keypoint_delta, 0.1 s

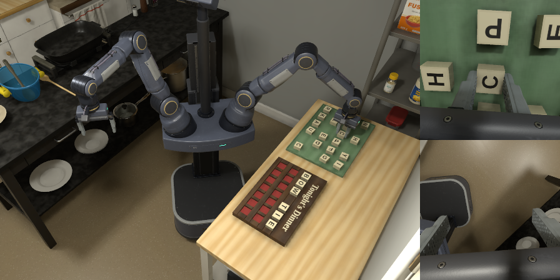R -464 1039 1062, 0 100 0, -99 0 -12, 110. L 629 1307 1296, 0 100 0, -78 0 63, 33. Base. Camera 1338, -1 72 69, 100 2 0

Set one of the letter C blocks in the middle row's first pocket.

R500500500 L499485499507499494493499506 B500500500
